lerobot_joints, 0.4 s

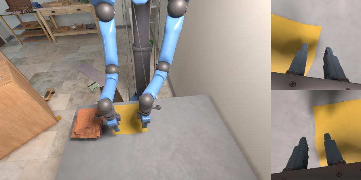R joints -2 22 80 8 -98 -97, 578 -165 895, 5 14 -99, -98 -18 -7, 34. L joints -23 23 77 2 -95 -56, 553 6 893, 7 -7 -99, 98 19 6, 34. Torso joints 749. Base. Camera 945 10 1643, -67 -7 -73, -3 100 -6
{"right_j1.pos": -2.4, "right_j2.pos": 21.7, "right_j3.pos": 79.8, "right_j4.pos": 7.7, "right_j5.pos": -98.2, "right_j6.pos": -97.1, "right_grip.pos": 36, "left_j1.pos": -23.0, "left_j2.pos": 23.3, "left_j3.pos": 77.1, "left_j4.pos": 2.1, "left_j5.pos": -94.9, "left_j6.pos": -55.9, "left_grip.pos": 36, "t1.pos": 748.7, "forward.pos": 0.0, "left.pos": 0.0, "turn_left.pos": 0.0}

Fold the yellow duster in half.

{"right_j1.pos": -2.3, "right_j2.pos": 23.9, "right_j3.pos": 68.3, "right_j4.pos": 4.0, "right_j5.pos": -93.0, "right_j6.pos": -92.1, "right_grip.pos": 36, "left_j1.pos": -22.8, "left_j2.pos": 27.7, "left_j3.pos": 62.4, "left_j4.pos": 2.9, "left_j5.pos": -89.1, "left_j6.pos": -62.5, "left_grip.pos": 36, "t1.pos": 748.7, "forward.pos": 0.1, "left.pos": -0.1, "turn_left.pos": 0.0}
